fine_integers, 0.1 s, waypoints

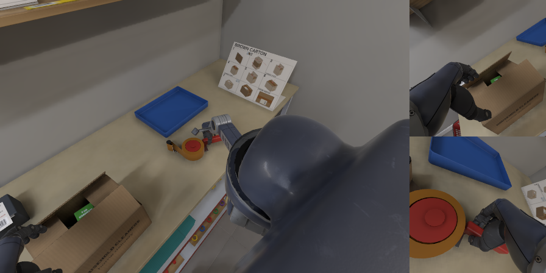R 467 -586 35, 0 0 -100, 84 -54 0, 20, tips 15 23 125, 21 57 126, 4 59 125, -13 61 122, -28 56 109. L 393 61 311, 20 -25 -95, -95 19 -25, 81, tips 15 1 124, 21 -94 125, 4 -95 125, -13 -95 121, -28 -96 107. Base. Head -52 47. Camera 82 -64 757, 41 -54 -73, -79 -61 0
46672,-58575,3473,27540,15063,-41,2015,1512,2279,12473,2090,5733,12605,398,5855,12519,-1273,6098,12202,-2831,5626,10930,39285,6086,31056,-19343,24196,-5178,8071,1489,116,12397,2077,-9429,12545,417,-9483,12511,-1280,-9507,12148,-2789,-9590,10666,0,0,0,-9126,8234

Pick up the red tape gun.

46630,-58567,3470,27547,15126,-16,100,1967,6545,10719,1962,3723,11624,493,4639,12003,-1174,5535,11957,-2646,5311,10845,39276,6089,31068,-19349,24199,-5194,8110,1475,99,12397,2062,-9368,12602,422,-9488,12506,-1284,-9487,12150,-2722,-9540,10644,-11,-2,-4,-9104,8240
